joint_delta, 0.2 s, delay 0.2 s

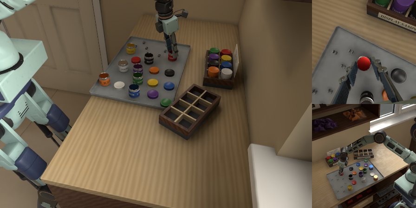R joints -22 58 25 71 -32 42 21, 587 401 56, 21 14 -97, 56 -83 0, 42. Torso joints 401. Base. Camera 613 -589 637, -7 72 -69, 99 12 3

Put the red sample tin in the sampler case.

R548445510567512489476490 B500500500
